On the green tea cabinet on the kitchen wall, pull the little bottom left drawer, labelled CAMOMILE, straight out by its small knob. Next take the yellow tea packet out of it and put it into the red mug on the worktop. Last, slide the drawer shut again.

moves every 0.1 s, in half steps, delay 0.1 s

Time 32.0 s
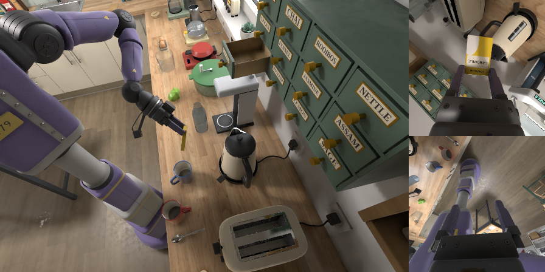C557 R401566256500600500445500416068e355538232 L468632331571559460502554584045e425584401

L446560401532550471500
L445558402532550471500
L445558404530552470500
L444560406530552470500
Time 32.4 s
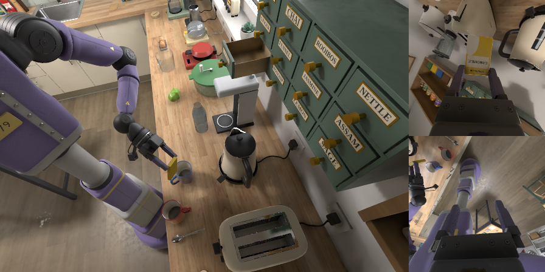C557 R401566256500600500445500416068e355538232 L456646309566554448545528585045e421601387

L445558411530548470500
L456548428526540476500
L467534449518530484500
L484518473510516492500
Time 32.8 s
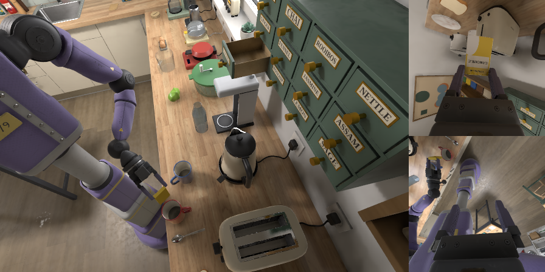C557 R401566255500600500445500416068e355538232 L447656292559553439571501570045e419608373

L495506495
hold
hold
hold
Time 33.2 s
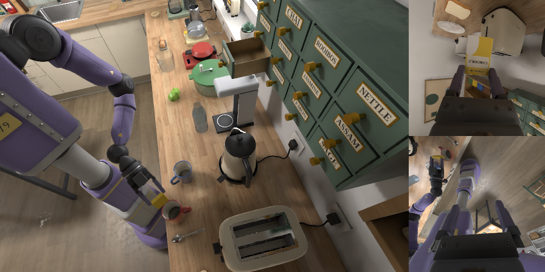C557 R401566256500600500445500416068e355538232 L446657291558553439572500569045e419609372

hold
L501500502
L503500505
L504500507
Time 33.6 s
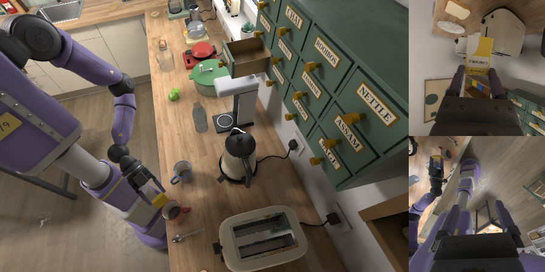C557 R401566255500600500445500416068e355538232 L447657292558553439572500569045e420609372

hold
hold
hold
R497502503e507512498 L498504501
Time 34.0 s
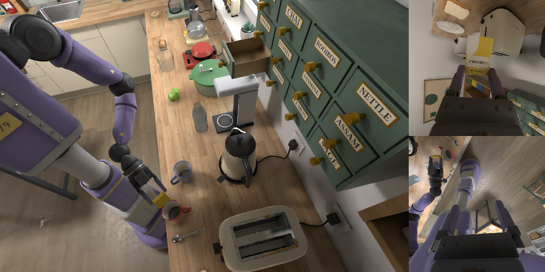C557 R401566256500600500445500416068e355538232 L447657292558553439572500569045e420608372

R497514503e518540494 L498516501e501516496
R500532502e524568493 L498530501e500532498
R500546502e520572494 L500544502e499544498
R497550503e509560498 L500550502e495546497
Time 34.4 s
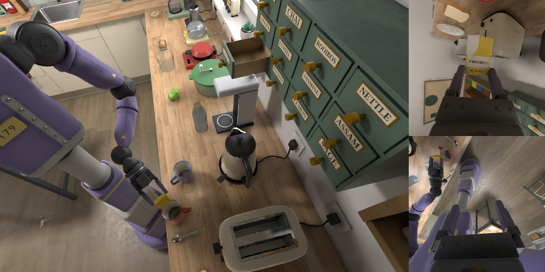C557 R401572255500600500445500416068e358550231 L447664292558553439572500569045e419615372

R497546503e502548499 L497546503e495544497
R497540503e502540500 L497538503e499542498
R497528503e506536501 L498528501e504538501
R499512504 L500512502e504524501
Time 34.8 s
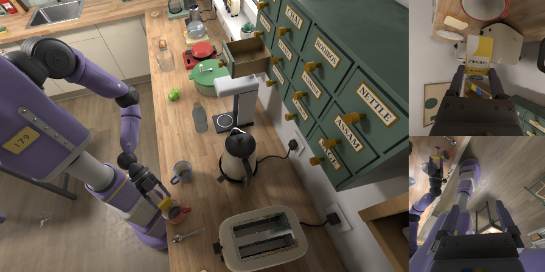C557 R401581255500600500445500416068e358559231 L447673292558553439572500569045e419624372

hold
hold
R497500503
hold
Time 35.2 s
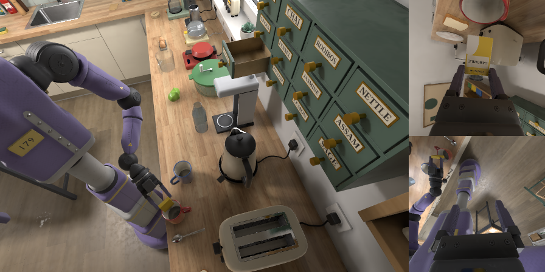C557 R401582255500600500445500416068e358560231 L447673292558553439572500569045e419625372

hold
hold
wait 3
L498518501
L496538501
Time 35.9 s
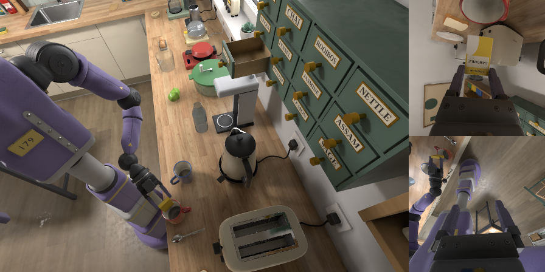C557 R401582255500600500445500416068e358560231 L447675292559553439572500569045e418625372

L496546501498502500500
L496550501
L498552501
L500548502
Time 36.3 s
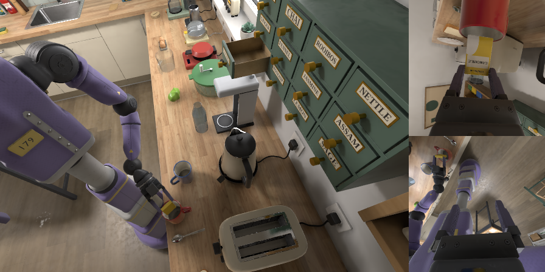C557 R401582255500600500445500416068e358560231 L447686291558552438573500568045e414628366

L497542503
L497536503
L499530504
L500522502
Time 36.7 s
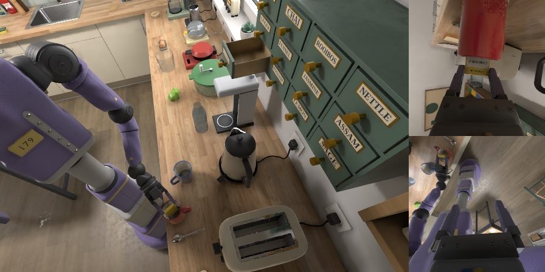C557 R401582255500600500445500416068e358560231 L447695292558553438573500568045e411630360

L500512502
hold
hold
hold
L499498504500500500511
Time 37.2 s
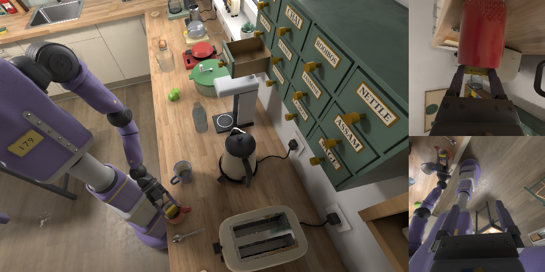C557 R401582255500600500445500416068e358560231 L447696291558553438573500568045e411630358

hold
hold
hold
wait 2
L497472505
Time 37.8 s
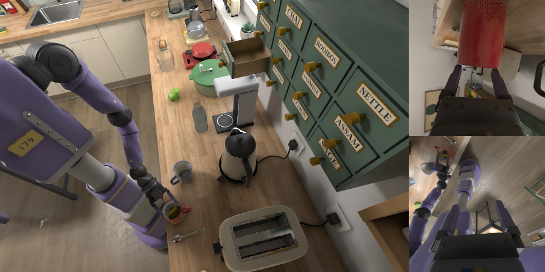C557 R401582255500600500445500416068e358560231 L447696291558553438573500568056e411630358

L494444507
L496424507
L498414510
L500408516499496498500
